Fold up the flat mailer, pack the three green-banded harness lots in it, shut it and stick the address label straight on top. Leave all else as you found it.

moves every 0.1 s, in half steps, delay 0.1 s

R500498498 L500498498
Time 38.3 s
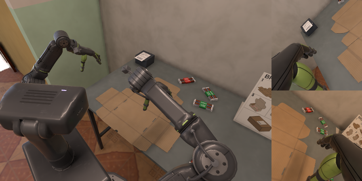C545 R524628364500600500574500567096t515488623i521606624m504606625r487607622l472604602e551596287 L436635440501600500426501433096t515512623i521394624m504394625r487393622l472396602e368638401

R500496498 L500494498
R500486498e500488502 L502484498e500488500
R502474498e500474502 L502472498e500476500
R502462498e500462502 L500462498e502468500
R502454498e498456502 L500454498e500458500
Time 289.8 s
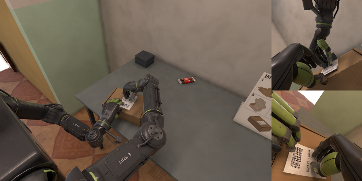C545 R493664404490599509424487564010t515534624i521559626m504560625r488560622l473562609e515618313 L483662384530557576479582447020t515471625i521436625m504436626r488436621l472433609e395661371

hold
hold
L489490485494500502500t500501500i500499500m500499500r499498500l500499500e495510484
L481480466490500503500t500502500i500498500m500498500l500498500e493522467
L477476456490500505500r500498500
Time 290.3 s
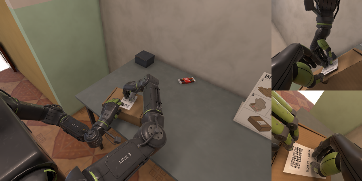C545 R493664404490599509424487564010t515534624i521559626m504560625r488560622l473562609e515618313 L482661382530559575478581445021t515471625i521436625m504435626r488435621l472432609e395662369

L479480460490500505500
Rt496500501 L488486477
hold
hold
hold
R496510502
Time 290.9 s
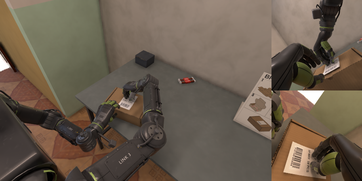C545 R493664404490599509424487564010t515535625i521559626m504560625r488560622l473562609e515618313 L478658375528564571476577441024t515473625i521434625m504434626r488433621l472431609e395665364

R498496502
R498484502
R496476498t499500499
R491476481t503500500
R487484467t503500500
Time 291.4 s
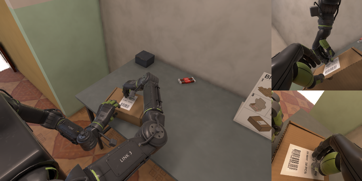C545 R492661404489599509424486563010t512534625i521559626m504560625r488560622l473562609e517617312 L478658376528564571476577440024t515473625i521434625m504434626r488433621l472431609e395665364

R485492463t503500500
R484498469
R489508481
R494518494e500504496
R498528500
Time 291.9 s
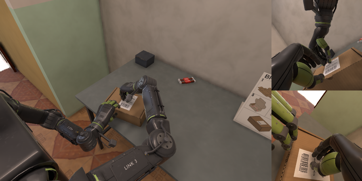C545 R489661397490599509424486563010t515535625i521559626m504560625r488560622l473562609e521619306 L478658375528564571476577440024t515473625i521434625m504434626r488433621l472431609e395665364

R498532500
R498524498
R498516496
R498502498
R496486500t500497501
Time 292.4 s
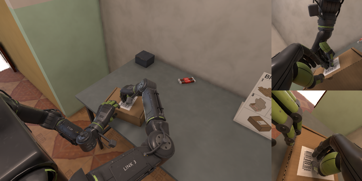C545 R490665397490599509424486563008t515536624i521559626m504560625r488560622l473562609e521620306 L478658375528564571476577441024t515473625i521434625m504434626r488433621l472431609e395665364

R496474500
R496472494
R492480479t500500499
R485488465
R481494458
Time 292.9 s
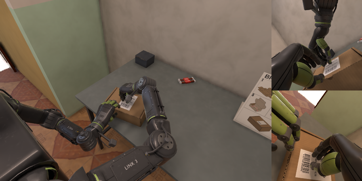C545 R489660396490599509424486563011t515534625i521559626m504560625r488560622l473562609e523619304 L478658375528564571476577440024t515473625i521434625m504434626r488433621l472431609e395665364

R483500463
R488508477t500500501e511502483
R495518492
R498528498
R498536500
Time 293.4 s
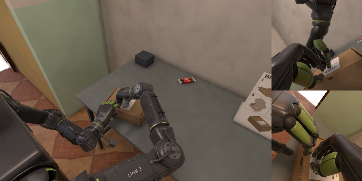C545 R486662388490599509424486563011t515534625i521559626m504560625r488560622l473562609e526620298 L478658375528564571476577440024t515473625i521434625m504434626r488433621l472431609e395665364

R498524498
hold
hold
Rt500498500 L498500502
R496514500t500497500
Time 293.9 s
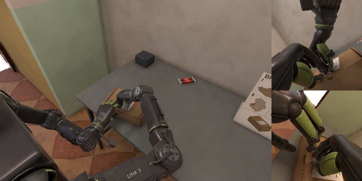C545 R486665388490599509424486564008t515536624i521559626m504560625r488560622l473562609e526622298 L478658375528564571476577440024t515473625i521434625m504434626r488433621l472431609e395665364

hold
R496512500
R496502498t499497501
R496490498
R498478500t500497502
R500466498t500497501i500502500m500502500r500502500l500502500
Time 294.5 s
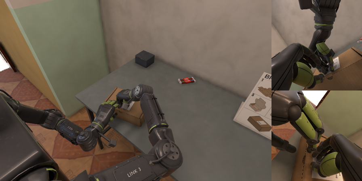C545 R486663389490599509424486563012t514533625i521559626m504560625r488560622l473562609e526621299 L478658375528564571476577440024t515473625i521434625m504434626r488433621l472431609e395665364

R505464492t500499500
R515464487502502500500t500497500i500505500m500504500r500505500l500504500
R532464474502506502500
R549462462502510502500t501496500i500505500m500504500r500505500l500505500e532480452
R568460447502512502500m500503500e537478435
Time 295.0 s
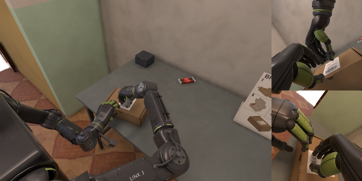C545 R492654384489599510427485566020t515529625i521565626m504564625r488565622l473567609e531617292 L478658375528564571476577440024t515473625i521434625m504434626r488433621l472431609e395665364

R581458438502514502500t500496500i500503500m500504500r500503500l500504500e536480423
R596458427502516502500t500496500i500503500m500504500r500503500l500503500e533484412
R596460427500516502500e527482414
R560476453500510502500
R519490483l500501500
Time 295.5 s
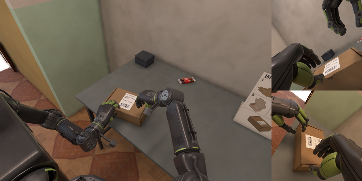C545 R514645367489598514436483575029t515524625i521569626m504569625r488569622l473571609e538613273 L478658375528564571476577441024t515473625i521434625m504434626r488433621l472431609e395665364

hold
hold
hold
hold
R504490494t500497500i500503500m500503500r500503500l500503500 L486480503t500503500i500497500m500497500r500497500l500497500e490504495
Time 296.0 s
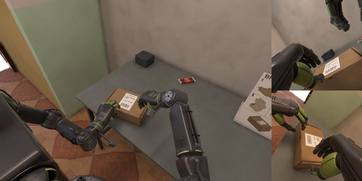C545 R515645367489598513436482575030t515524625i521569626m504569625r488570622l473572609e539612271 L478658375528564571476577440024t515473625i521434625m504434626r488433621l472431609e395665364

R511480489t500496500i500505500m500505500r500505500l500505500 L473464510t500505500i500494500m500495500r500495500l500495500e479508490
R513476487t500495500i500505500m500505500r500505500l500505500 L467460511m500495500r500495500e478506496
R513476487i500504500m500504500r500504500 L465460511t500504500i500496500m500496500r500496500l500496500e480506496
R515476487t500495500i500504500m500504500r500504500l500504500 L465458511t500504500i500496500m500496500r500496500l500496500e479510488
R517476489i500504500m500504500r500504500l500504500 L467458511t500505500i500496500m500496500r500496500l500496500e479510482
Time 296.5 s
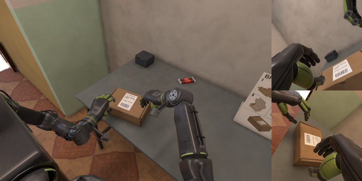C545 R519639364489598514436482575042t515518625i521575626m504576626r487576622l473578609e540610268 L471648378528565571476576440037t515479625i521427625m504427626r488427621l472424609e389667362

R515478487t500495500i500505500m500505500r500505500l500505500 L467458511t500505500i500495500m500495500r500495500l500495500e481510480
R515478487 L467460511t501504500i500496500m500496500r500496500e485510481
R515476487t500495500i500505500m500505500r500505500l500505500 L467460511t501505500i500495500m500495500r500495500l501495500e491506491
R513478489 L469462512i500497500e496500504
R507486492 L479476506e497496508
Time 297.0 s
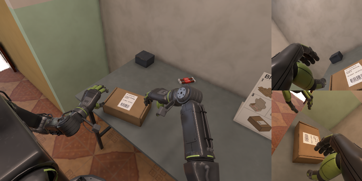C545 R523634361489598514436482575055t515512625i521582626m504582626r487582622l473585609e540608266 L463639380528565571476576440050t515485625i521421625m504421626r488420621l472418610e386669359

L492490503
hold
hold
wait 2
L496498498
R494498502 L494496498
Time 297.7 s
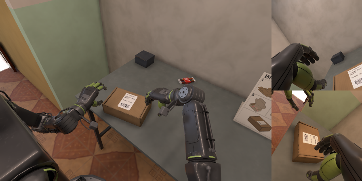C545 R524633360489598513436482575057t515511625i521583626m504584626r487584622l473586609e540607265 L462637381528564571476576440052t515487625i521420625m504419626r488419621l473417609e386668360

hold
hold
hold
hold
hold
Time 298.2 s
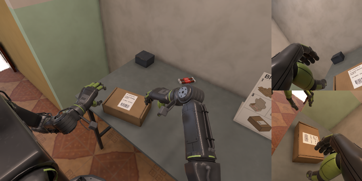C545 R524634360489598513436482575057t515511625i521583626m504584626r487584622l473586609e540607266 L462637381528564571476576440052t515487625i521420625m504419626r488419621l473417609e386668360

hold
hold
hold
hold
hold
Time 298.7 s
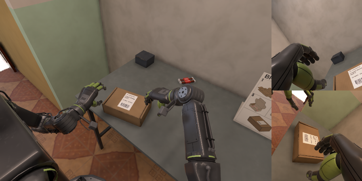C545 R524634360489598513436482575057t515511625i521583626m504584626r487584622l473586609e540607266 L462637381528564571476576440052t515487625i521420625m504419626r488419621l473417609e386668360

done
